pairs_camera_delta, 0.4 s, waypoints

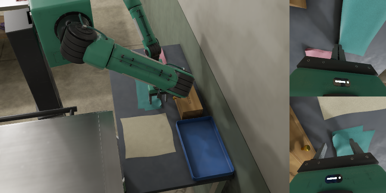R 77 24 1632, 2 66 75, -98 15 -10, 78. L 48 -120 1761, 1 65 76, -99 13 -10, 2. Base. Camera 2126, 0 -66 -75

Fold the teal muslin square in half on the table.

R: position x=+0 y=+2 z=+4 rotation rx=+0.1 ry=+0.0 rz=+0.0 | L: position x=+0 y=+0 z=+0 grip=-2 | base forward=+0 left=+0 turn_left=+0.0
